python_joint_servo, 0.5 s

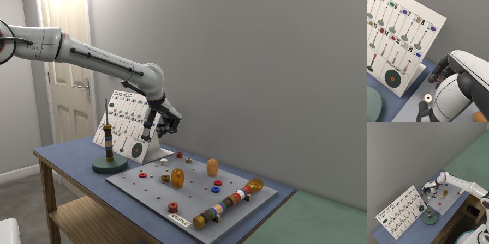R joints -5 15 93 19 54 -47, 667 176 126, -14 22 -96, 91 42 -3, 33, tips 22 28 163, 22 103 162, 8 62 106, -14 57 94, -31 56 85. Torso joints 328. Base. Camera 220 -689 429, 54 80 -24, 83 -56 0
arm.servo_j([-0.081, 0.261, 1.632, 0.335, 0.938, -0.828])
arm.gripper.move(0.033)
arm.move_thumb(0.022, 0.028, 0.163)
arm.move_index(0.022, 0.103, 0.162)
arm.move_middle(0.008, 0.062, 0.106)
arm.move_ring(-0.014, 0.057, 0.094)
arm.move_little(-0.031, 0.056, 0.085)
torso.move(0.328)
base.move(0.000, 0.000, 0.000)

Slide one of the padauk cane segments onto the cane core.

arm.servo_j([-0.066, 0.675, 1.127, 0.328, 1.156, -1.073])
arm.gripper.move(0.017)
arm.move_thumb(0.024, 0.039, 0.153)
arm.move_index(0.023, 0.098, 0.160)
arm.move_middle(0.008, 0.062, 0.103)
arm.move_ring(-0.014, 0.057, 0.092)
arm.move_little(-0.030, 0.056, 0.084)
